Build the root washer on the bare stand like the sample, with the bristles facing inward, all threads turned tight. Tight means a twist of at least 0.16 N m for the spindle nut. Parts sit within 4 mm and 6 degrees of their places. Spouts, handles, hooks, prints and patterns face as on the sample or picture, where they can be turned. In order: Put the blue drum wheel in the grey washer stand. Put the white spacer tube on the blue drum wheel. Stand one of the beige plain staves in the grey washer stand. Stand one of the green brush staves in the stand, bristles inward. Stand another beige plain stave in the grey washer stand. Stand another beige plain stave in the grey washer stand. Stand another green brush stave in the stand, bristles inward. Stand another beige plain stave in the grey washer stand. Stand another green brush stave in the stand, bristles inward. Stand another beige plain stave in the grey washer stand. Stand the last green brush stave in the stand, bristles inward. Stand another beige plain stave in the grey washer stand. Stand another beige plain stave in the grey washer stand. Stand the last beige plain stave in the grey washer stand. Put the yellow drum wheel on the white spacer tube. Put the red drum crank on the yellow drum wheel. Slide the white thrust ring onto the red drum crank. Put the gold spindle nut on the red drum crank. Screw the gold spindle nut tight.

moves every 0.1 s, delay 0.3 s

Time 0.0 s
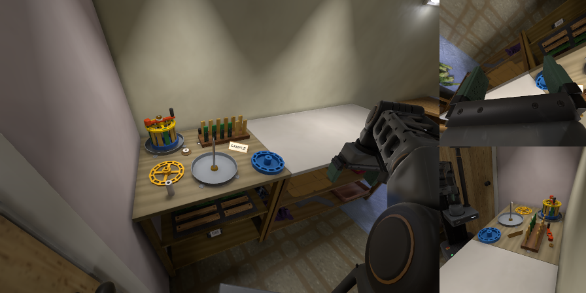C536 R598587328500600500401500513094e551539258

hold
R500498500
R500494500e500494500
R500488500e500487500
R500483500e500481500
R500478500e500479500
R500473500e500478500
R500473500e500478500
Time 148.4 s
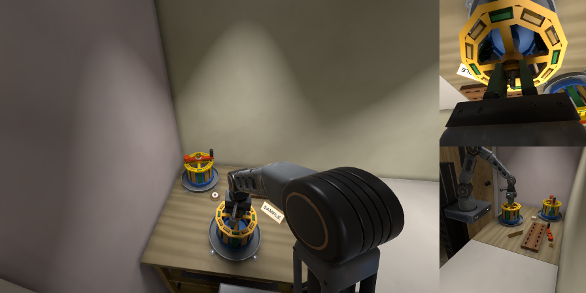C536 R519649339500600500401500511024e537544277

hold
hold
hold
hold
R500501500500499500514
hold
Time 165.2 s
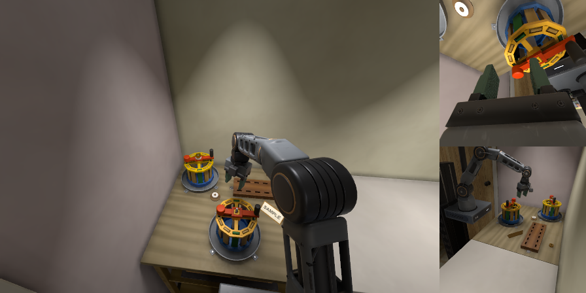C536 R516631362490598485579499439054e538551291

R479547527504507496500
R480547527504507496500
R479548527505508496500
R480546527505507497500
R483541522504506497500
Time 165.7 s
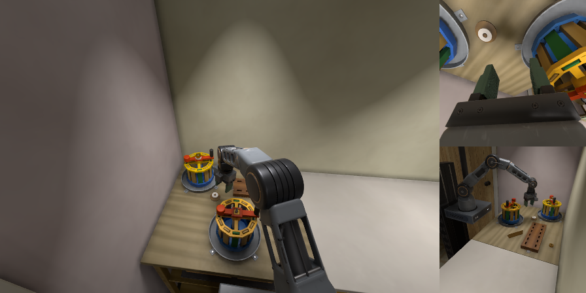C536 R505655377495600493570499429054e529565306

R488535518503505497500
R492526512502504498500
R495517507
hold
R500502500
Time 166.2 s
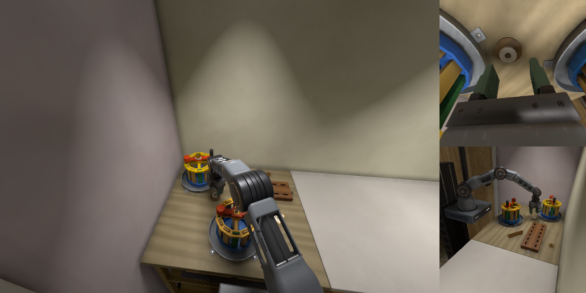C536 R496676388500600499562499421054e521585317

hold
hold
R500504500
R500509500
R499516501
R499519501
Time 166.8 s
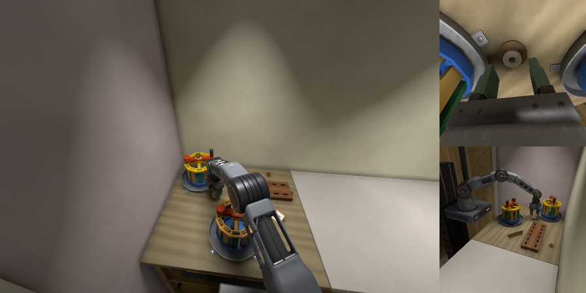C536 R495678389501600500561500421054e520589319

R500518500
R500512500
R500506500501500501500
hold
hold
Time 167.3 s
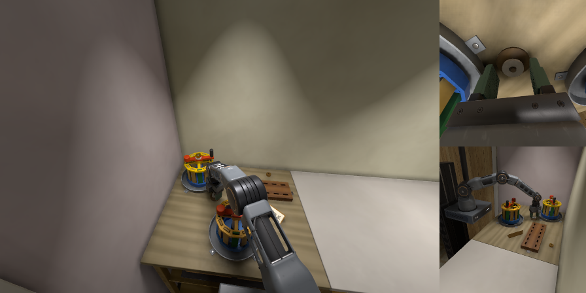C536 R495686390501600500561499421054e520594320

R500500500500500500460
R500500500500500500460
R500500500500500500460
hold
hold
R501500500500500500460
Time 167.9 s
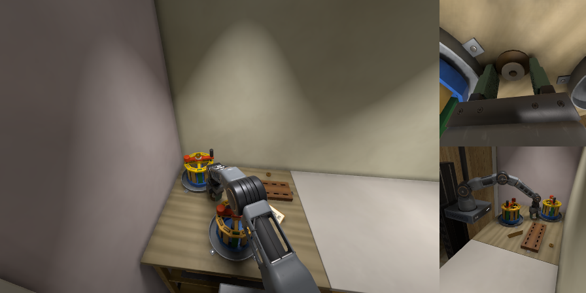C536 R495688390500600501561501421054e520594320

R501500500500500500461
hold
hold
hold
hold
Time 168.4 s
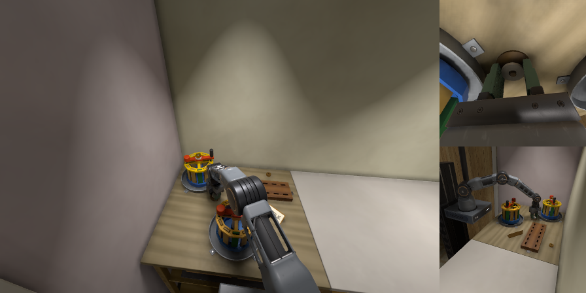C536 R495688390500600501561501421035e520594320

hold
R500495499
R501488497500501500500
R503477494500502500500
R505469489500504500500
R508459483500506500500
R510453479499507499500
R511451476499508499500
R512451475499509500500
